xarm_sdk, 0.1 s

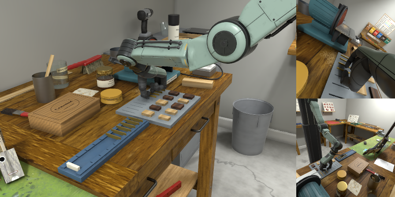R 722 -194 21, 8 -14 -99, -9 -99 13, 1, tips 22 41 128, 24 72 131, 8 52 89, -13 49 80. Base. Camera 151 649 463, 52 -75 -41, -83 -56 -2
arm.set_servo_cartesian([722.3, -193.5, 20.5, 172.6, -5.1, -4.4])
arm.set_gripper_position(11)
arm.move_thumb(22.3, 41.4, 128.3)
arm.move_index(24.3, 71.8, 130.8)
arm.move_middle(8.4, 52.1, 89.4)
arm.move_ring(-13.3, 48.6, 79.6)
base.move(0.0, 0.0, 0.0)

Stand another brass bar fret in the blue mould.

arm.set_servo_cartesian([724.2, -192.4, 11.4, 172.6, -5.0, -4.4])
arm.move_thumb(22.2, 41.0, 128.3)
arm.move_index(24.7, 72.1, 130.8)
arm.move_middle(8.3, 52.1, 89.0)
arm.move_ring(-13.3, 48.5, 79.3)
